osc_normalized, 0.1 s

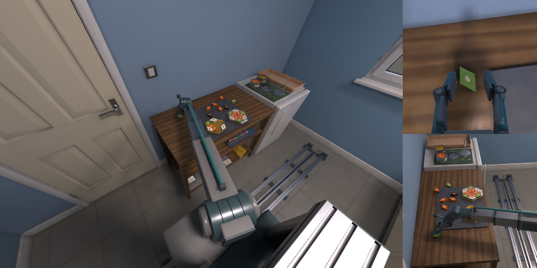R 867 -233 893, 61 -6 -79, -10 -100 0, 47. Base. Camera 20 126 1629, 55 -37 -75, -56 -83 0

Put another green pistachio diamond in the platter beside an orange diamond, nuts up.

[-0.003, 0.001, -0.006, 0.000, 0.000, 0.000, 0.02, 0.000, 0.000, 0.000]
